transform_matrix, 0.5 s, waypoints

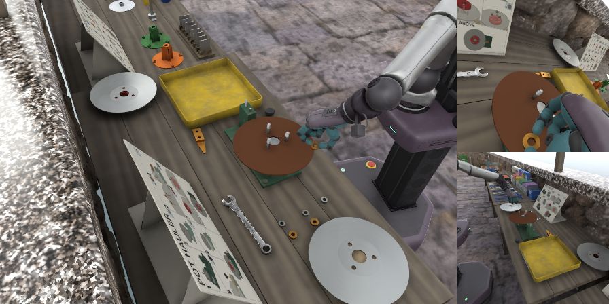R 527 231 951, 1 -1 -100, 80 -59 2, 8, tips 17 30 107, 18 62 108, 6 44 65, -10 43 58, -21 42 52. Base. Camera 916 858 1674, -16 -66 -73, -98 22 1
matrix: 0.593 0.805 0.014 0.527 0.805 -0.593 -0.014 0.231 -0.003 0.019 -1.000 0.951; gripper: 0.008; thumb: 0.017 0.030 0.107; index: 0.018 0.062 0.108; middle: 0.006 0.044 0.065; ring: -0.010 0.043 0.058; little: -0.021 0.042 0.052
base: 0.000 0.000 0.000

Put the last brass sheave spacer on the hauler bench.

matrix: 0.187 0.982 0.017 0.486 0.982 -0.187 -0.010 0.318 -0.006 0.019 -1.000 0.941; gripper: 0.000; thumb: 0.017 0.033 0.105; index: 0.018 0.058 0.106
base: 0.000 0.000 -0.001
